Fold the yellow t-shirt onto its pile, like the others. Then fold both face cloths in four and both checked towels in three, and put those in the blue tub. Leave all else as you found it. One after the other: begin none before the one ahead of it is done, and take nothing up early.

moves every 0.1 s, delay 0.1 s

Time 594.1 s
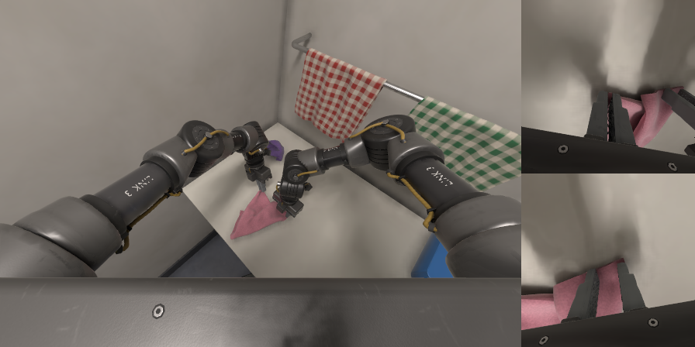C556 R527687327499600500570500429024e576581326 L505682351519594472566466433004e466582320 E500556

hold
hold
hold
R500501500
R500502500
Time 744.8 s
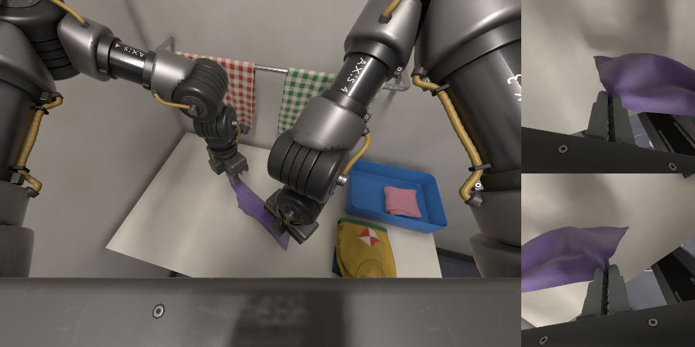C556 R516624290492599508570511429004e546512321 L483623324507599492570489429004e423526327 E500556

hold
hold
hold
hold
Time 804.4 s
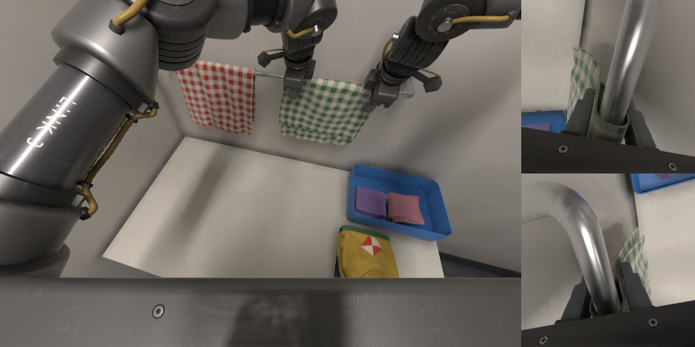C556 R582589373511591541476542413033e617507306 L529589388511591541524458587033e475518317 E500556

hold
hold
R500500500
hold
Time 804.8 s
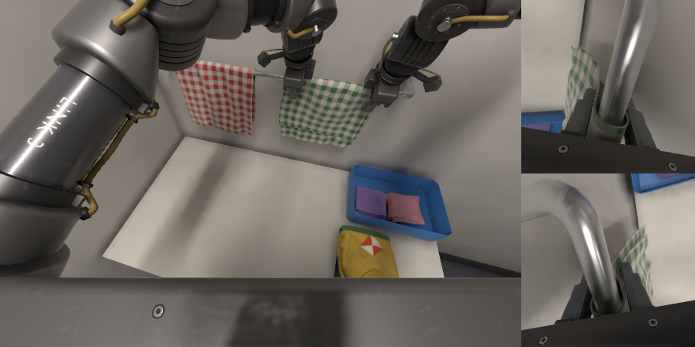C556 R582589373511590541476543413033e617507306 L529589388511591541524458587033e475518317 E500556

L500499500
R500499501 L500499501
L500499501
R500499501 L500499501
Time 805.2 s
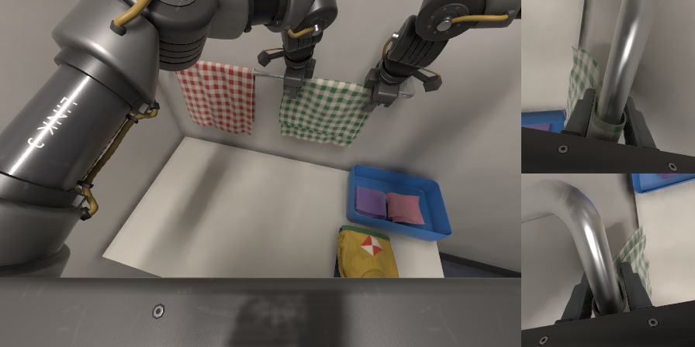C556 R582589374511590541476543413033e616507306 L529588388511591541524458587033e475518317 E500556

L500499501
R500498500 L500498501
R500494499 L500495499
R499491498 L499492498
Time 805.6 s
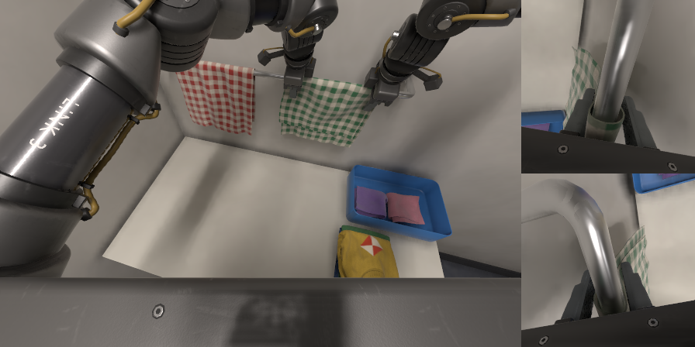C556 R582588374512590541476543413033e616506306 L529588388511591541524458587034e476518317 E500556

R499490497 L499490497
R499490497 L499490497
R499490497 L498491497
R499491497 L498491498
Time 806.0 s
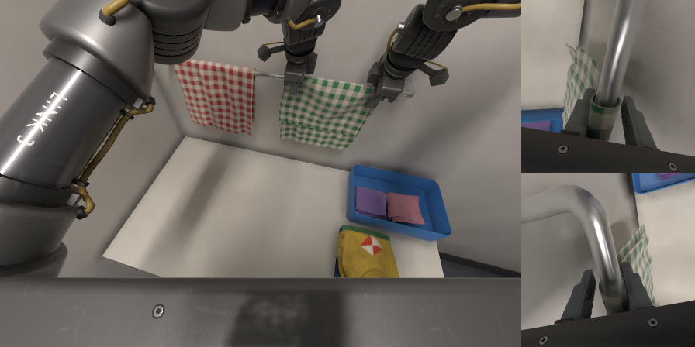C556 R582584372512590541476543413033e617504305 L528584387511590541524457587034e474515317 E500556

R499490497 L499491498
R498490497 L499491497
R498490497 L498490497
R499490497 L498490498
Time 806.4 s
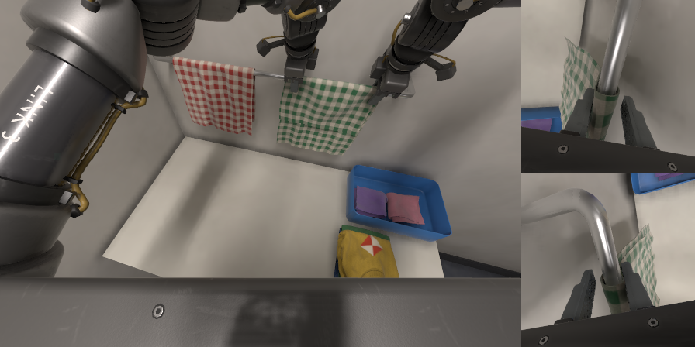C556 R581580370511590541476543413033e617502303 L528580385511590541524457587034e473512316 E500556

R499490497 L499491498
R499490497 L499491498
R499490497 L499491498
R499492498 L499492498
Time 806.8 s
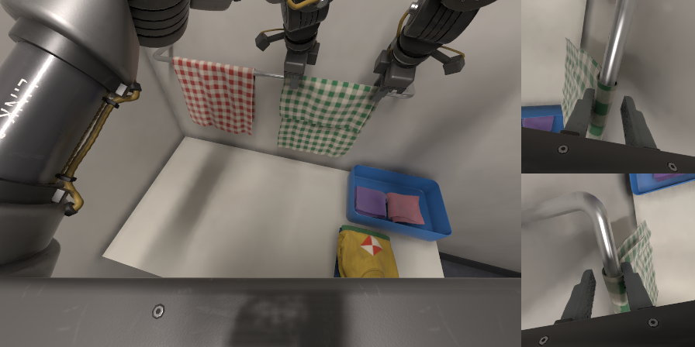C556 R581576368511590541476543413033e617500301 L527577383511591541524458587034e472510315 E500556

hold
hold
hold
hold
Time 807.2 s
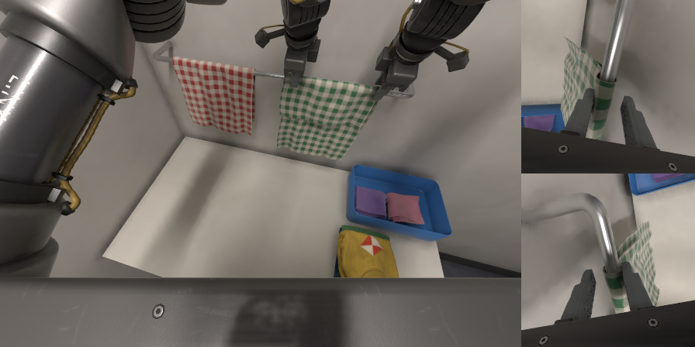C556 R581575368511591541476542413033e617499301 L527576383511591541524458587034e472509315 E500556

hold
hold
hold
hold
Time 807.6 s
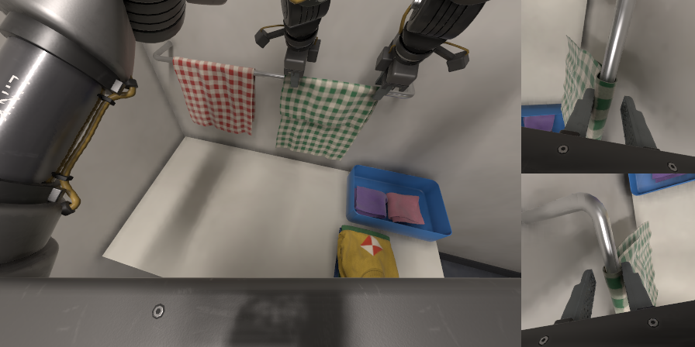C556 R581575368511591541476542413033e617499301 L527576383511591541524458587034e472509315 E500556

hold
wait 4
R499500501
R499500500
R498501500
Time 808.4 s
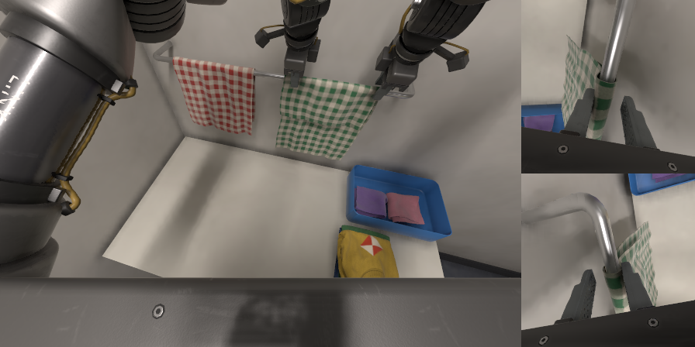C556 R580575368512591541476542413033e617499301 L527576383511591541524458587034e472509315 E500556

R498502499
R497503499
R496503500
R495502501
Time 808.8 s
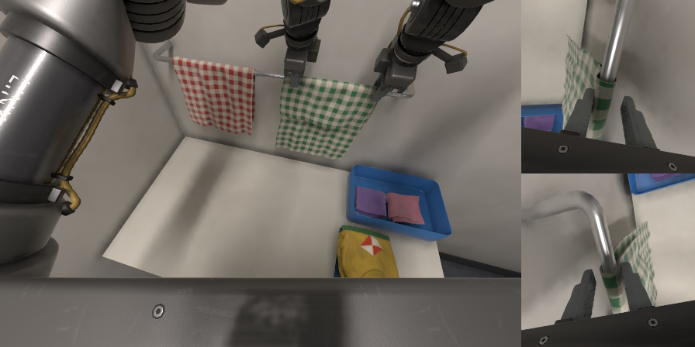C556 R579576367512590541476543413033e616499302 L527576383511591541524458587034e472509315 E500556

R495502501
R496501501
R497501501
hold
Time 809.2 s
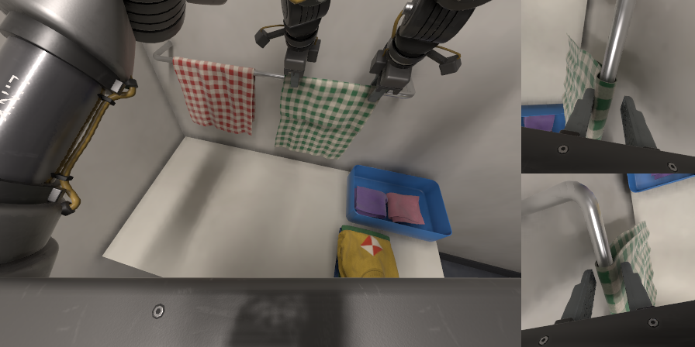C556 R578576368512590541476543413033e615499302 L527576383511591541524458588034e472509315 E500556

hold
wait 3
R500500501
hold
hold
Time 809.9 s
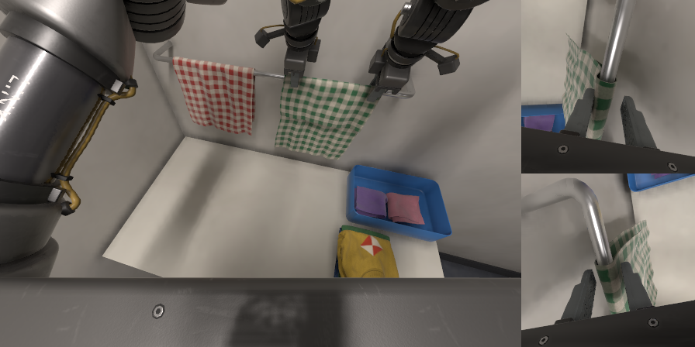C556 R577577368511590541476543413033e615500303 L527576383511591541524458587034e472509315 E500556

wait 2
R500500501500500500497 L500499502501500500497
R500500501500500500496
R500501501500500500497
L500499503500500500497
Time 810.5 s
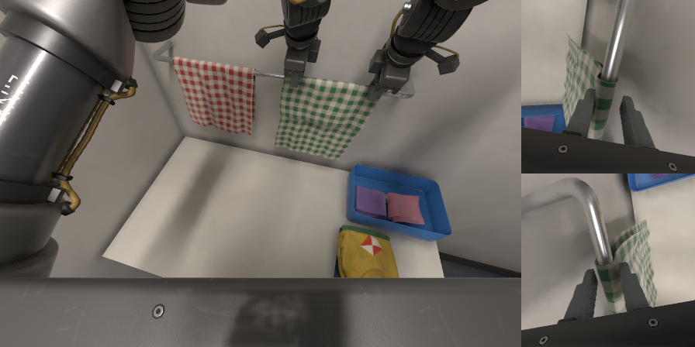C556 R577576368512590541476543413026e615500303 L527576383511591541524458587032e472509315 E500556

R501500501500500500497
L500499504501500500497
R500501501500500500497
R500501501
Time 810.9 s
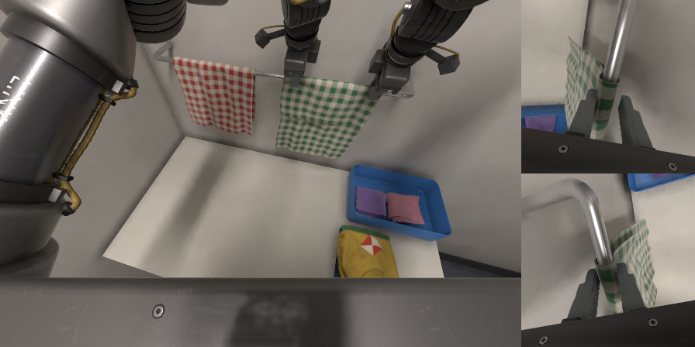C556 R577576368512590541476543413021e615500303 L527576382511591540524458588028e472509315 E500556

R500501502500500500497
L500498504
L500498504501500499497
L500498504501500499496
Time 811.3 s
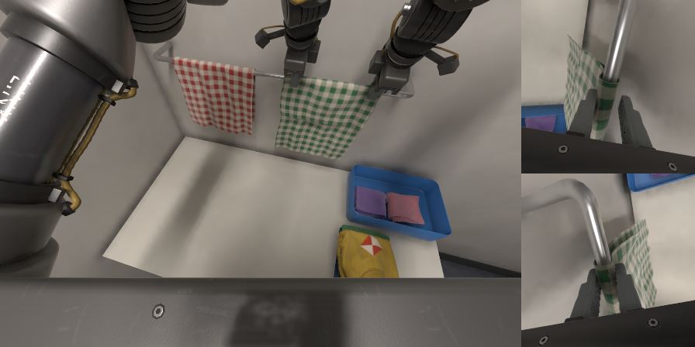C556 R577577368512590541476543413019e615500303 L527576382511591540524458588026e472509315 E500556

hold
hold
hold
hold
hold
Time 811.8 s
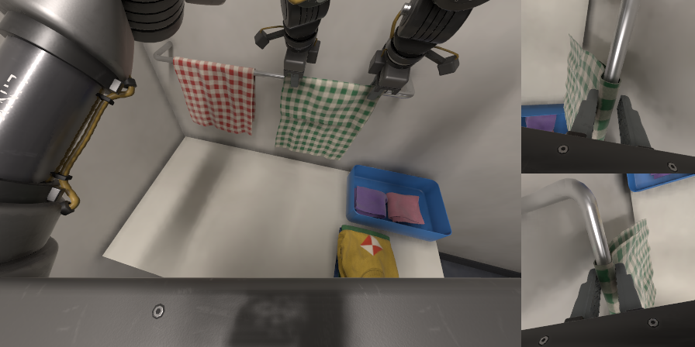C556 R577577368512590541476543413019e615500303 L527576382511591540524458588025e472509316 E500556

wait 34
L500499504
L500499503
L500499502501500500497
L499500501
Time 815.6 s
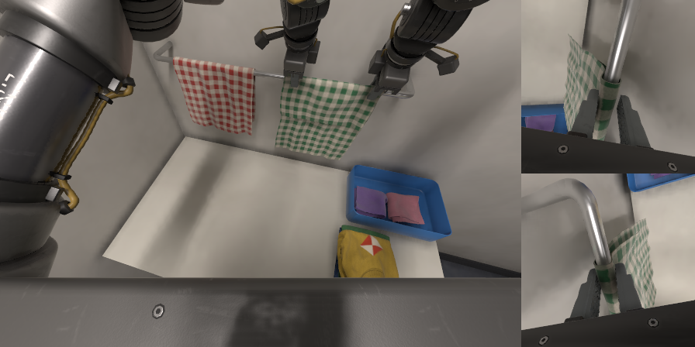C556 R577577368512590541476543413019e615500303 L527576382511591541524458587024e471508315 E500556

L499501500
L500501501500500500497
R501500502500500500500 L500501501500500500500
L500501502501500500497
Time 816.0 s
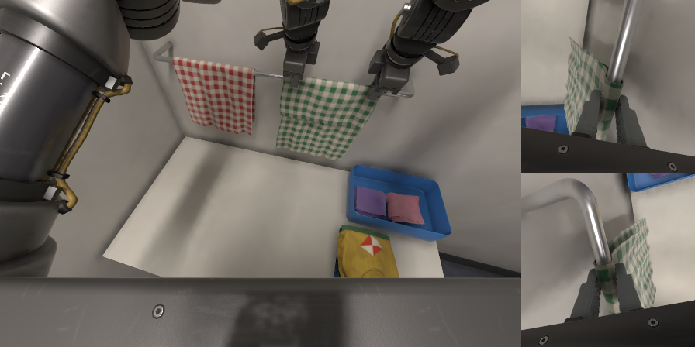C556 R577577368512591541476542413019e615500303 L527576381511591541524458587020e470508316 E500556

hold
L500500502500500500500
hold
hold
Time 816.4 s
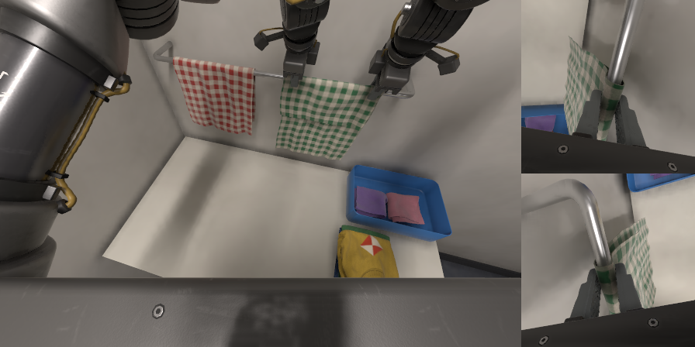C556 R577577368511591541476542413019e615500303 L527576381511591541524458587019e470508316 E500556

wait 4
R500499502 L500500501
R500498501 L500499501
R500497500 L500498500
R500496500 L500497500
R499496500500500500497 L499497500
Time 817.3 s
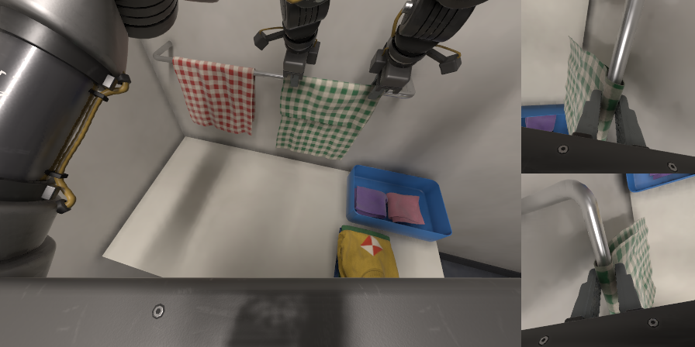C556 R577576367511591541476542413019e615499302 L527576381511591541524458587018e470508315 E500556

R499495499500500500508 L499496499
hold
R499496500501500500500 L500497500
R499496500 L500497500
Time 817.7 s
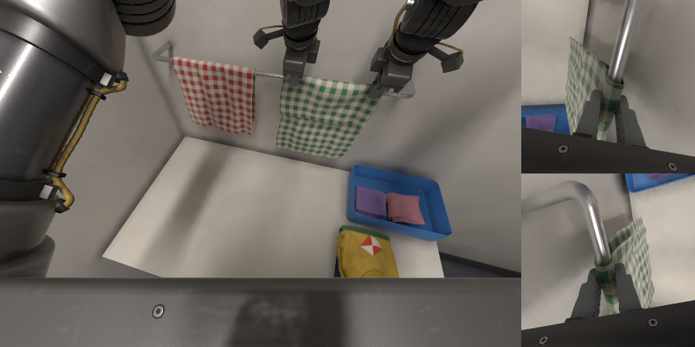C556 R577575366511591540476542412019e615499302 L527575380511591541524458587019e469507315 E500556

R500496500 L500497500
R500497500 L500497500
R500497500 L500497500
hold
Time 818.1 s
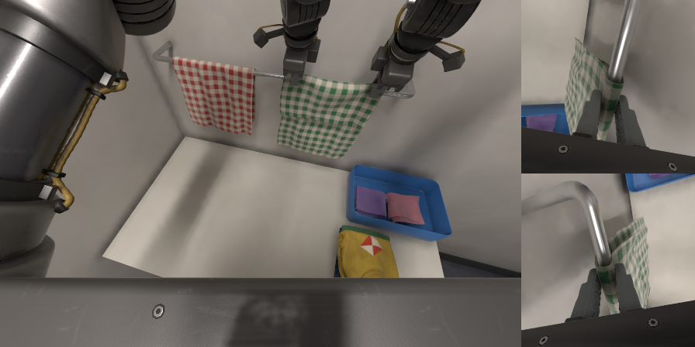C556 R577574366511591540476542413019e615498301 L527574380511591541524458587018e470507315 E500556

R500497500 L499497500
R500497500
R500497500 L500497500
R500497500
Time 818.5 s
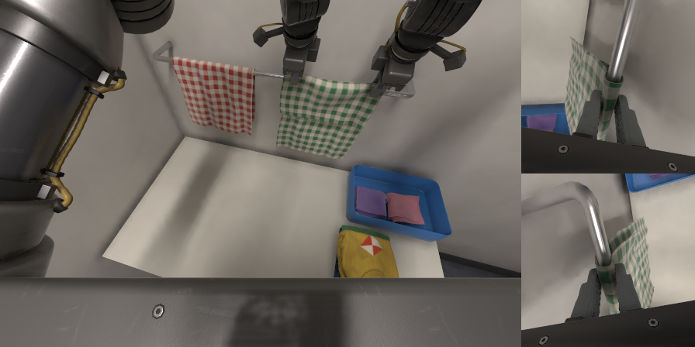C556 R577574366511591540476542413019e615498301 L526574380511591541524458587018e469506315 E500556

L500498500
R499497500 L500498500
L500498500
R500498501500500500508 L500499500500500500497
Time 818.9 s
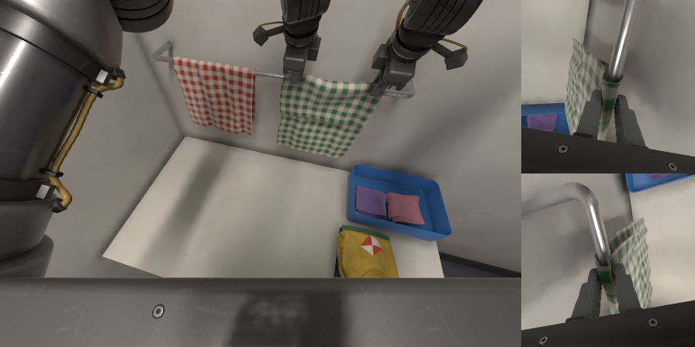C556 R577573366511591541476542413017e615498301 L526573380511591541524457587017e469506315 E500556

L500500501
R500500501 L500500501
R500499501501500500508 L500499501500500500497
hold
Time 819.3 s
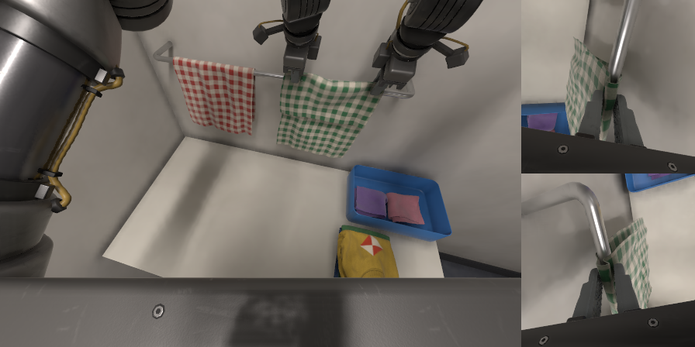C556 R577572366511591541476542413014e615497301 L526572380511591541524458587013e469505315 E500556

R500501501500500500497 L500501501500500500497
R500501501
R501501502500500500497
hold
